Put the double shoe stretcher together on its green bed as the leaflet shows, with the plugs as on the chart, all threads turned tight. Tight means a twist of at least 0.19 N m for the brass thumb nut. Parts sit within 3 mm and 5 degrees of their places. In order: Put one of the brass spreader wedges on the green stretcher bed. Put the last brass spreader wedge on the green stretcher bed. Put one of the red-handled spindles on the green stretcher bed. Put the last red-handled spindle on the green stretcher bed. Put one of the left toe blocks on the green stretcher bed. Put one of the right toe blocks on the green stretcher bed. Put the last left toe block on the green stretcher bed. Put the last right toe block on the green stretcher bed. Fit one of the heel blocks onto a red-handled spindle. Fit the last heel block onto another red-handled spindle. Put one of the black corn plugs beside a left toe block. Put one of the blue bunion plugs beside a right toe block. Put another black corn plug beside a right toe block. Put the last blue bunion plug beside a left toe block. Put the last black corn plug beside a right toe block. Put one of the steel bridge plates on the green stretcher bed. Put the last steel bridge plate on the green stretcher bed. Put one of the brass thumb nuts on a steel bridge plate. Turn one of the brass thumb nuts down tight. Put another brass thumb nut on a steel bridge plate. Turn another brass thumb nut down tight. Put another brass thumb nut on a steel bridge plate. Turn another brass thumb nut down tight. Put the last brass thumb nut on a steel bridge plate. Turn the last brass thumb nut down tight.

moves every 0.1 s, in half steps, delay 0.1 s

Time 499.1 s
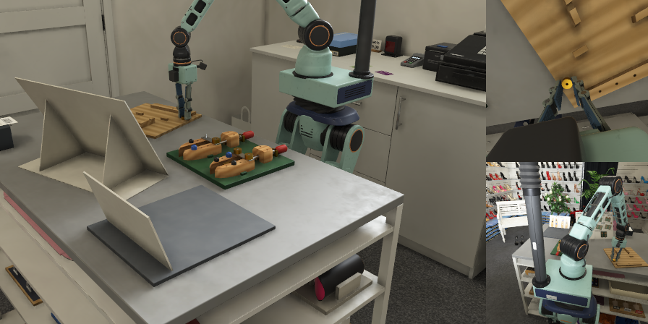C524 R446648709500600500430500571024e503511709

R501476498
R504460486500498500500
R509452472500492500500
R515460455500472500500
R520474439500450500500
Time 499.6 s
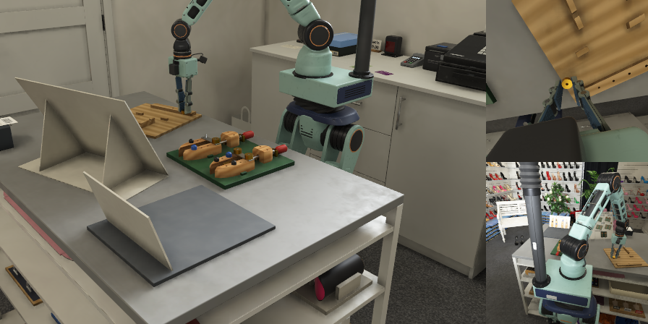C524 R446642707499600500429500570024e508507709

R527482422501438498500
R531484408501432498500
R533486402500432500500
R533488402498434499500
R533486402498432499500
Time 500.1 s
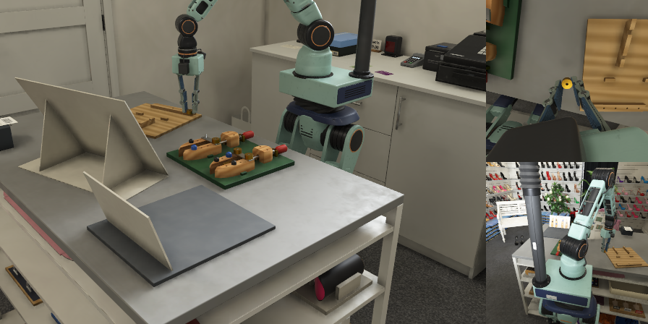C524 R454635684500600501402499520024e514503704

R530486403498432499500
R531486401498432499500
R531488401498432499500
R531488408500434500500
R528490413500436500500
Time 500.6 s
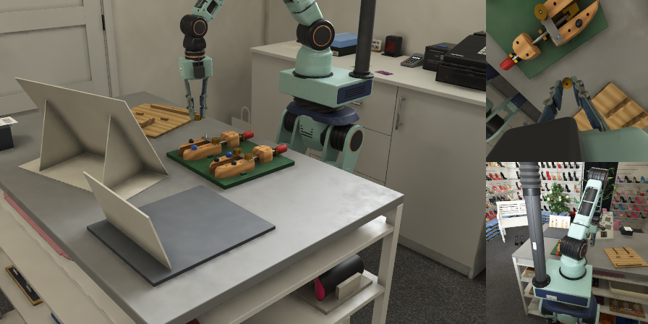C524 R462632660500600501407500463024e515503697

R522494429498444499500
R517500449498454499500
R516506458498468499500
R511514464498486499500
R505516477
